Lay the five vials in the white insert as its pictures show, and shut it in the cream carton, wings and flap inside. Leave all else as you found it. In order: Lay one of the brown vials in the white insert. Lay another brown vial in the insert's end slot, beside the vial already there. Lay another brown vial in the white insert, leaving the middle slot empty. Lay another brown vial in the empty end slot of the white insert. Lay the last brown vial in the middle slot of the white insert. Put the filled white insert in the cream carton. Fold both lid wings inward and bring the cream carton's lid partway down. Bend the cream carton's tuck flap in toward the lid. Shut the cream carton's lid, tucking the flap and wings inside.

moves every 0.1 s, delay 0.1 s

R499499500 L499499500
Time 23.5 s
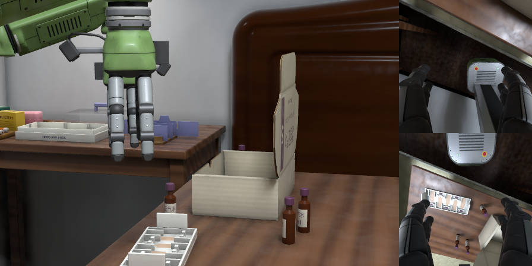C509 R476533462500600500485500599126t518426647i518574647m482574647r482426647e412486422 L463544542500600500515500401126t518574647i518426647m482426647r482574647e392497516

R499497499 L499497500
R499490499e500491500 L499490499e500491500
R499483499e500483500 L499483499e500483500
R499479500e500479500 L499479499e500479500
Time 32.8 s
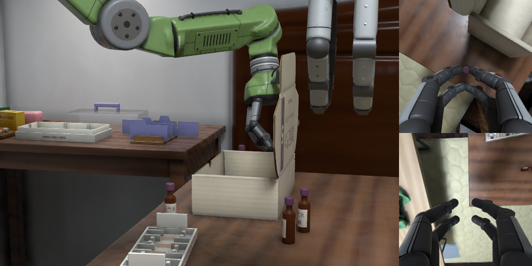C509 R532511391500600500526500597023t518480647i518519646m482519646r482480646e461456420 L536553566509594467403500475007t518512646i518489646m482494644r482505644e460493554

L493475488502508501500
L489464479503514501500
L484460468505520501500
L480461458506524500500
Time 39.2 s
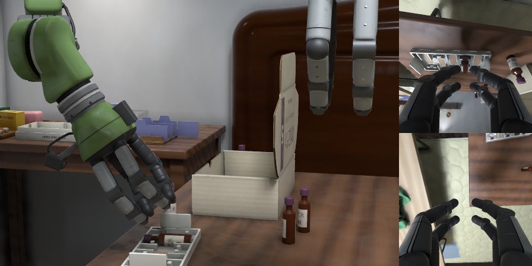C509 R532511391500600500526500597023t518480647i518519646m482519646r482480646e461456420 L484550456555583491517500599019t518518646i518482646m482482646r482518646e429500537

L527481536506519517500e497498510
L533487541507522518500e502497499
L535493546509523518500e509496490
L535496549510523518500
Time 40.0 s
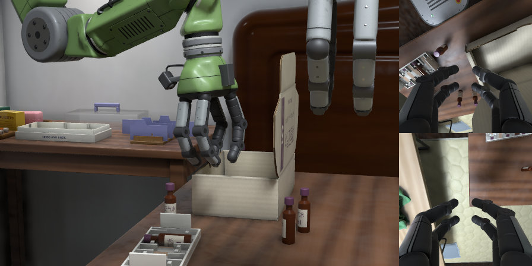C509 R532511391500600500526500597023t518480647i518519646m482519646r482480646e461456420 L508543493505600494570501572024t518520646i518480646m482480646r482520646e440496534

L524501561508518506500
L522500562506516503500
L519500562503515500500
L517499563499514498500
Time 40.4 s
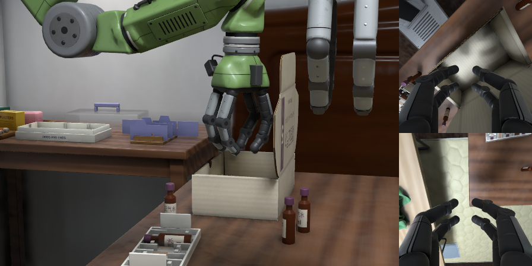C509 R532511391500600500526500597023t518480647i518519646m482519646r482480646e461456420 L517543518497600502585501553024t518520646i518480646m482480646r482520646e446496536

L512497565495513497500
L507496566492512495500
L501495566488510494500
L495496564485509494500
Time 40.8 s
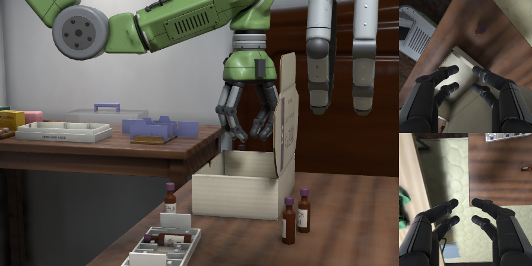C509 R532511391500600500526500597023t518480647i518519646m482519646r482480646e461456420 L522542544502600492593501536024t518520646i518480646m482480646r482520646e446497542

Re502498500 L492498557484507494500e504503519
L490503546486506495500
L492506530490504496500
L495506515495502498500
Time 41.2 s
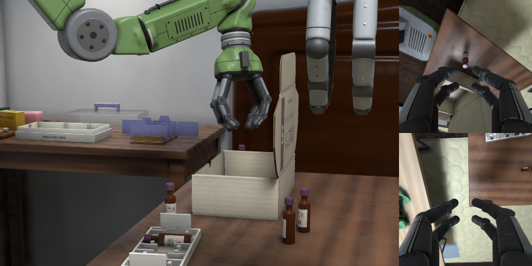C509 R532511391500600500526500597023t518480647i518519646m482519646r482480646e461456420 L519542565508595470596500527024t518520646i518480646m482480646r482520646e447498549

L498503505498500499500
L498501501
hold
hold
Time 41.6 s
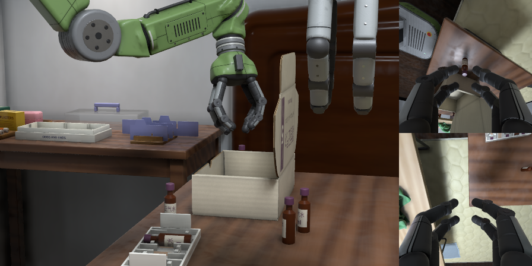C509 R532511391500600500526500597023t518480647i518519646m482519646r482480646e461456420 L518543567509594467597500526024t518520646i518480646m482480646r482520646e447498550

hold
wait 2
L499499499
hold
hold
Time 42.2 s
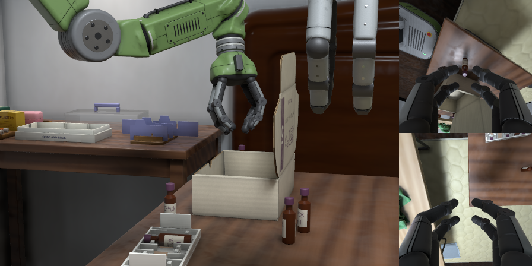C509 R532511391500600500526500597023t518480647i518519646m482519646r482480646e461456420 L518543567509594467597500526024t518520646i518480646m482480646r482520646e447498550

hold
L499504499
L499508499
L499513498
L499516498
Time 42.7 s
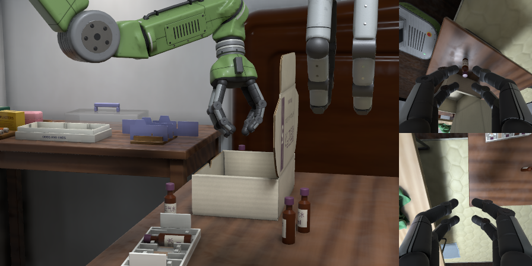C509 R532511391500600500526500597023t518480647i518519646m482519646r482480646e461456420 L518545567509594467597500526024t518520646i518480646m482480646r482520646e446499550

L499516497
L499513497500500500500t500499500i500503500m500502500r500498500
L498510498t500493500i500505500m500508500r500493500
L499506499t500491500m500504500r500491500
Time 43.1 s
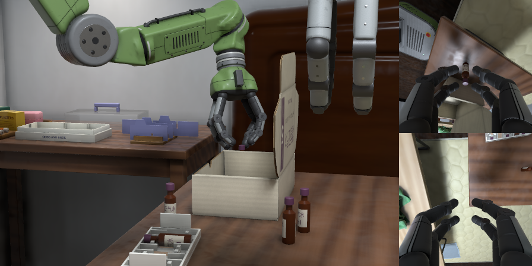C509 R532511391500600500526500597023t518480647i518519646m482519646r482480646e461456420 L518552566509594467597500526022t518519646i518481646m482481646r482519646e446500549

L499503499t500496500i500505500m500505500r500496500
Lt500497500i500505500m500505500r500496500
Li500505500
Lt500497499i500504498m500504498r500495498
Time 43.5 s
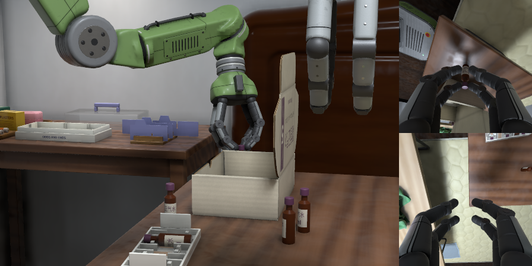C509 R532511391500600500526500597023t518480647i518519646m482519646r482480646e461456420 L518553565509594467597500526008t518512646i518487647m482487647r482513647e445501549

Lt500494497i500509495m500510495r500488495
Lt500490495i500515492m500517491r500481491
Lt500491496m500517492r500481491
Lt500494497i500509496r500483492
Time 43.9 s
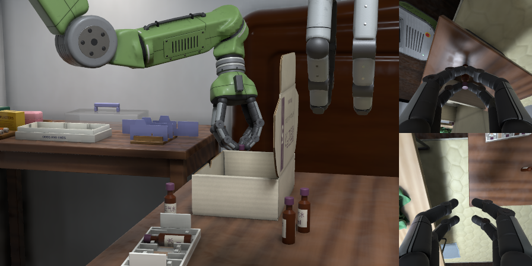C509 R532511391500600500526500597023t518480647i518519646m482519646r482480646e461456420 L518553565509594467597500526000t518507644i518495643m482488646r482511646e445501549

L500497500t500501501i500499501m500506498r500493498
L501490497502499501500t500504501i500494502m500502499r500497499
L503481492505497502500t500504501
L507469481511493503500t500500499i500500499m500507498r500493497
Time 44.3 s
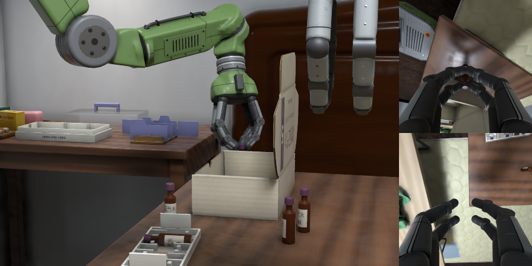C509 R532511391500600500526500597023t518480647i518519646m482519646r482480646e461456420 L519551565508595469596500527001t518509645i518492644m482487646r482512646e446500548

L509461471515488505500t500493497i500510496m500514494r500485493
L508459459518485507500t500490496i500514494m500518492r500481491
L505463451518483509500r500482492
L498469446516482509500t500500501i500500501m500508497r500492497
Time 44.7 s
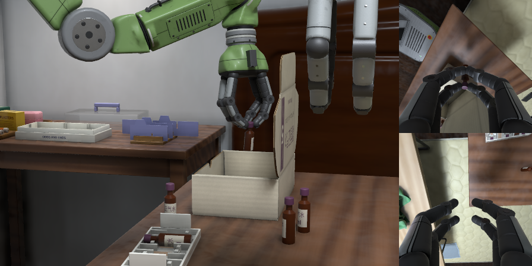C509 R532511391500600500526500597023t518480647i518519646m482519646r482480646e461456420 L522536552504600492590500543000t518506644i518495643m482487646r482511645e448494542

L491476444514481509500t500504502i500494502m500503499r500498499
L484483443511481508500t500504501
L479488441509482508500t500500499i500500499m500507497r500493497
L477493441507482508500t500493497i500509496m500514494r500485494
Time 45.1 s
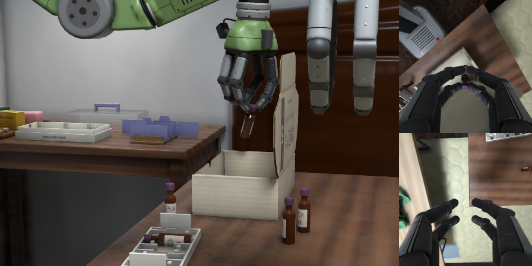C509 R532511391500600500526500597023t518480647i518519646m482519646r482480646e461456420 L518527530492599511576499565004t518510645i518490644m482487646r482512646e450482535

L477498441506482508500t500490496i500514494m500518492r500481492
L477502442505483508500r500482492
L477505442505483509500t500500501i500500501m500508497r500493497
L478509442504482510500t500505501i500494502m500503499r500498499
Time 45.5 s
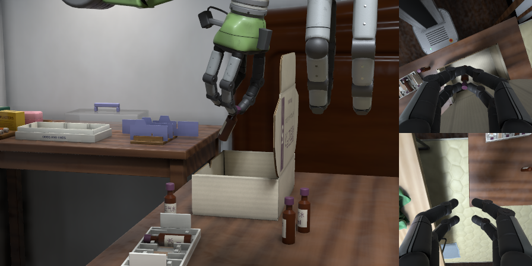C509 R532511391500600500526500597023t518480647i518519646m482519646r482480646e461456420 L509526505478596517559499581000t518506644i518495643m482487646r482510646e454470527

Re501501499 L478512443504482511500t500504501e524476470
L478516443504483511500t500500499i500500499m500507498r500493498e525484468
L479519445504483511500t500493497i500510496m500514494r500485494
L479525448503483512500t500490496i500514494m500518492r500481492
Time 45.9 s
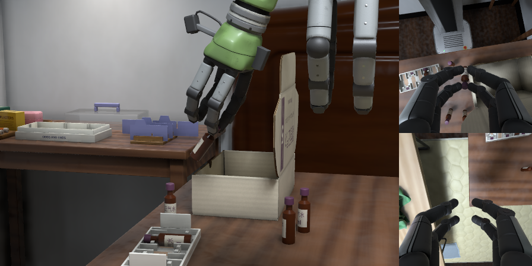C509 R532511391500600500526500597023t518480647i518519646m482519646r482480646e461457420 L500531482460590518538499592001t518509644i518491644m482487646r482512646e464464514

L481526453502484511500
L484527463501487509500t500500501i500500501m500508497r500493497
L489524474500490507500t500505502i500494502m500503499r500498499
L493519485499493504500
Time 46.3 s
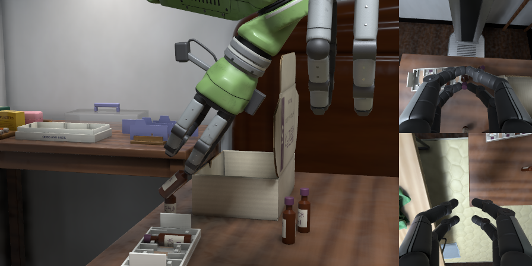C509 R532511391500600500526500597023t518480647i518519646m482519646r482480646e461457420 L493540465446583514521498598000t518507644i518494643m482487646r482511646e470464504

L497512494498496502500t500500499i500500499m500507497r500493497
L499506499t500493497i500509496m500514494r500485494
Lt500489495i500514494m500518492r500481491
hold
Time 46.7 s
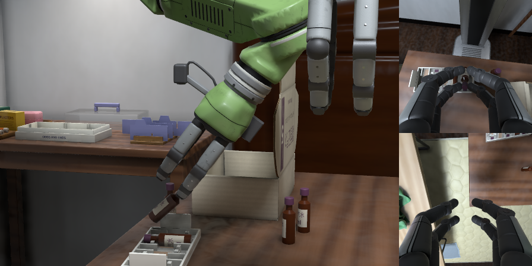C509 R532511391500600500526500597023t518480647i518519646m482519646r482480646e460457420 L491546460442581510515499599000t518507644i518494643m482487646r482511646e473467501

Lt500497499i500505499m500513495r500488495
Lt500505501i500494502m500503499r500498499
Li500494502
L499499502t500503501m500503499
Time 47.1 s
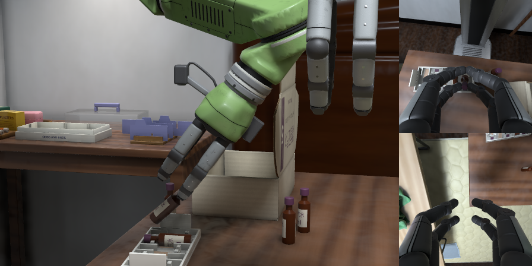C509 R532511391500600500526500597023t518480647i518519646m482519646r482480646e461457420 L492546460442581509515500599000t518509644i518492644m482487646r482512646e473467502

Lt500496499i500505498m500511496r500489496
Lt500490496i500514494m500518492r500482492
L499499502t500490496i500514494m500518492r500482491
Lt500493497
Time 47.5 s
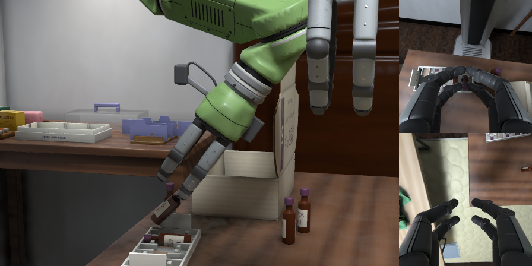C509 R532511391500600500526500597023t518480647i518519646m482519646r482480646e461457420 L492546461442581509515500599000t518507644i518494643m482487646r482511646e473467502

Lt500501500i500499500m500508497r500492497
Lt500505501i500494502m500502499r500498499
L499502502t500504501r500497499
L498506502t500500501i500499500m500507497r500493497
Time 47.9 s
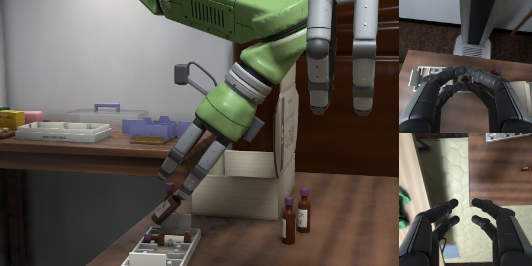C509 R532511391500600500526500597023t518480647i518519646m482519646r482480646e461457420 L492546461442581509515500599000t518508644i518493643m482487646r482512646e473467502

L498511502t500493498i500509496m500515494r500486494
L499514502t500490496i500514494m500518492r500482492
L501515501r500482492
L502514500t500497498i500504498m500512495r500487494
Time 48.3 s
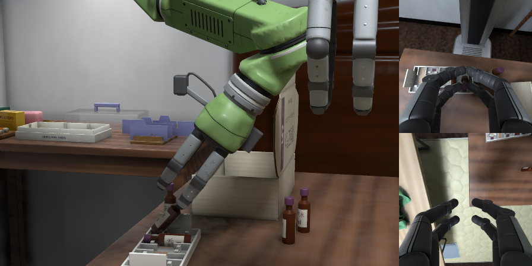C509 R532511391500600500526500597023t518480647i518519646m482519646r482480646e461457420 L491551461442581509515500599000t518506644i518495642m482488645r482511645e474470501

L503512500t500505502i500494503m500502500r500497500
L502511501t500505501r500497499
L501509501t500503501i500495502m500503499r500497499
L500506501t500496499i500505498m500510496r500490496
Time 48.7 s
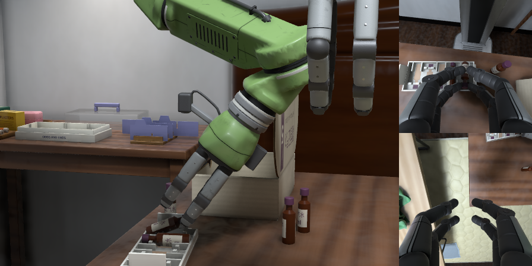C509 R532511391500600500526500597023t518480647i518519646m482519646r482480646e461457420 L493557461442581509515500599004t518511645i518490645m482486646r482512646e476471499

L499503500t500496499i500505498m500509497r500492497
Lt500502500i500499500m500504498r500497498
Lt500508502i500492503m500498500r500503500
Lt500508502i500491503m500497501r500505501
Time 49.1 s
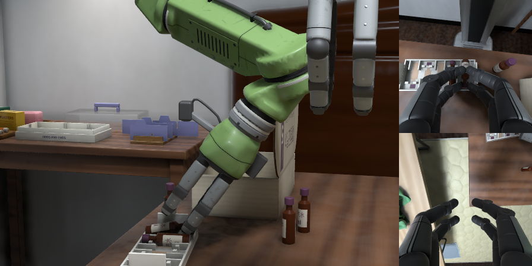C509 R532511391500600500526500597023t518480647i518519646m482519646r482480646e461457420 L493558460442581509515500599002t518510645i518492644m482487646r482512646e477472499

Lm500497501r500505501
hold
Lr500501500
L498499502
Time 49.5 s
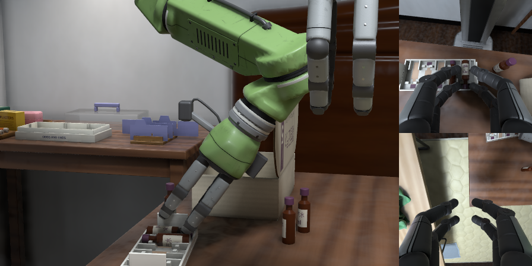C509 R532511391500600500526500597023t518480647i518519646m482519646r482480646e461457420 L493558460442581509515500599015t518516646i518484647m482484647r482516647e477472499

hold
hold
Lr500501500
Lm500498500
hold
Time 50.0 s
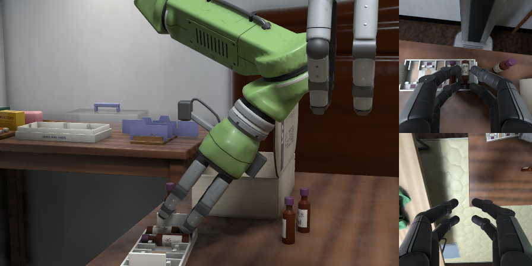C509 R532511391500600500526500597023t518480647i518519646m482519646r482480646e461457420 L493558461442581509515500599016t518516646i518484647m482484646r482516646e476472499

Lr500502501
hold
hold
hold
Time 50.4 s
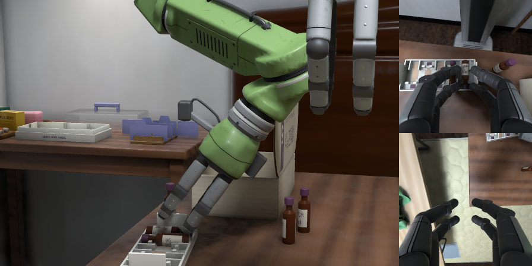C509 R532511391500600500526500597023t518480647i518519646m482519646r482480646e461457420 L493558461442581509515500599016t518516646i518484647m482484646r482516646e476472499

Lm500498501
L499497501
L500493501
L503486501m500498501r500503501
L507478500500499500500m500499500r500501500
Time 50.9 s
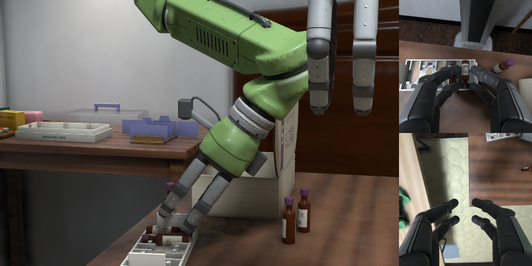C509 R532511391500600500526500597023t518480647i518519646m482519646r482480646e461457420 L493557460442581509515500599016t518516646i518484647m482483647r482517647e476470499

L515471498500497499500t500504500i500496500m500497500r500503500
L525466495500495498500
L536465492500491496500
R499499501 L545467491499488495500
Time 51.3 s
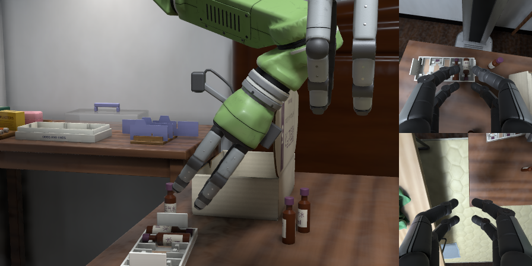C509 R532511391500600500526500597023t518480647i518519646m482519646r482480646e461457420 L501545459443582506510500599023t518520646i518481647m482480647r482520647e482462499

L550473494499485494500
L554477499500483493500
L553483508501481492500
L550490519501479492500
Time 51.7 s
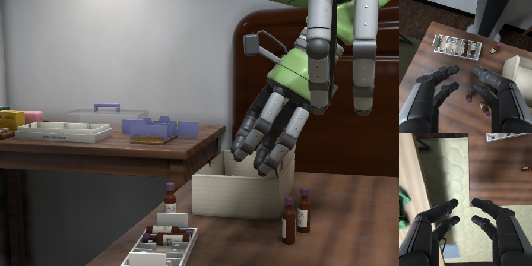C509 R532511391500600500526500597023t518480647i518519646m482519646r482480646e460457420 L523535456450587494488500599024t518520646i518480647m482480647r482520647e493453500

L543499530502479491500
L534508539503480491500
L522514540503482492500
L512519533502486494500
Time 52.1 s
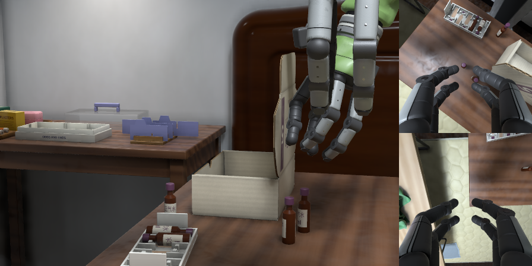C509 R532511391500600500526500597023t518480647i518519646m482519646r482480646e460457420 L540536468464592485460499592024t518520646i518480647m482480647r482520647e494457510

L505518522501491496500
L500514511501496497500
L498508504
hold
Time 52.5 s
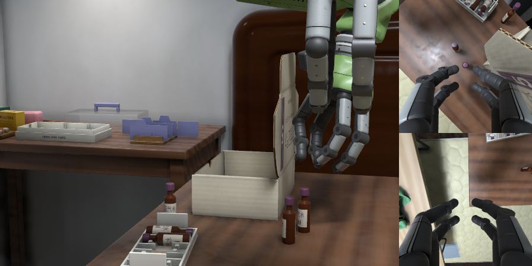C509 R532511391500600500526500597023t518480647i518519646m482519646r482480646e460457420 L543543476471594483450500586024t518520646i518480647m482480647r482520647e492463514

L498500501500500500500
hold
hold
hold
hold
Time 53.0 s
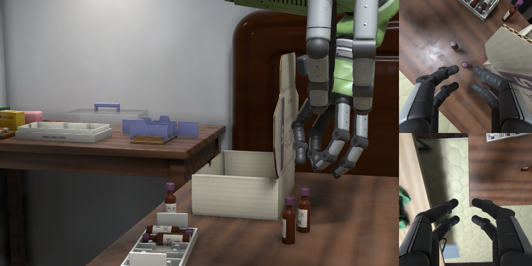C509 R532511391500600500526500597023t518480647i518519646m482519646r482480646e460457420 L543543476470594483450500586024t518520646i518480647m482480647r482520647e492463515

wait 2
L497502500
Re502498499 L496507499e501506499
L495512498
L495515498
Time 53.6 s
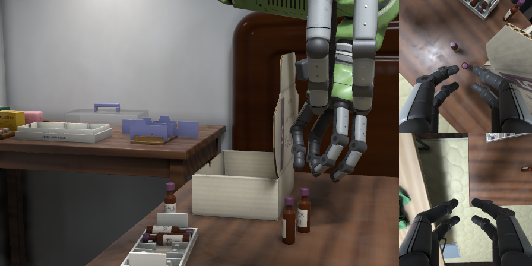C509 R532511391500600500526500597023t518480647i518519646m482519646r482480646e460456420 L542546475470594483450500586024t518520646i518480647m482480647r482520647e491465514

L496515498
L496513499t500497500i500503500m500504499r500496499
L497509500t500492500i500505500m500506499r500494499
L496506500t500495500i500505500m500506500r500494500
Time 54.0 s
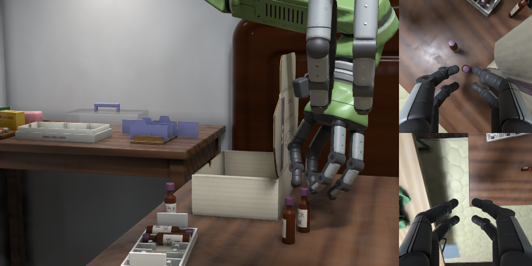C509 R532511391500600500526500597023t518480647i518519646m482519646r482480646e460456420 L541552475470594483450500586018t518517647i518482647m482482647r482517647e492466513

L498502500t500495500i500505500m500505500r500495500
Lt500496500i500505500m500505500r500495500
Lt500497499i500504499m500504499r500496499
Lt500493497i500511496m500510496r500490496
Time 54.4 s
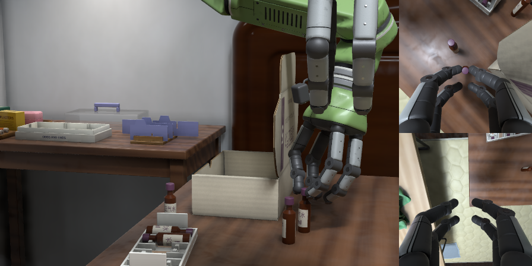C509 R532511391500600500526500597023t518480647i518519646m482519646r482480646e460456420 L541553474470594483450500586010t518512647i518486647m482488646r482511646e492466513

Lt500489494i500518491m500515492r500485492
Lt500487494i500519490m500515492r500485492
L498498501t500487494i500519491m500513494r500487494
L498491499501501499500t500489496i500515494m500510496r500490496e496501499
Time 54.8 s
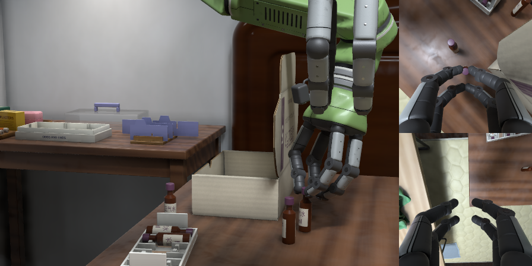C509 R532511391500600500526500597023t518480647i518519646m482519646r482480646e460456420 L541553474470594483450500586006t518511646i518489646m482494643r482505643e492467513

L497481495502503496500t500493498i500509497m500504499r500496499
L495468487504506492500t500495498i500508497m500502499r500498499
L490460479506509487500t500494498i500509497m500503499r500497499
L482459472507512482500t500493497i500511496m500505498r500495498
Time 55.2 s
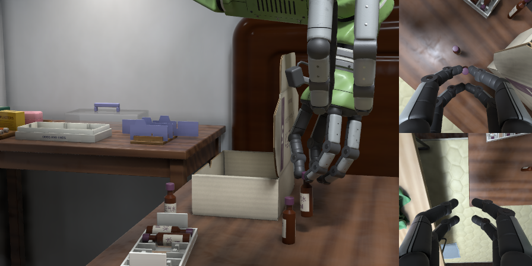C509 R532511391500600500526500597023t518480647i518519646m482519646r482480646e460456420 L540542469480597490456501590008t518512646i518488646m482493644r482506644e484468511

L472465470508514480500t500491496i500513495m500507497r500493497
Re502498499 L460477471508516478500t500490496i500514494m500509496r500491496e449521493
L451488475507516478500t500489495i500516493m500510495r500490495e444528500
L444500480505516478500t500488495i500517492m500511495r500489495
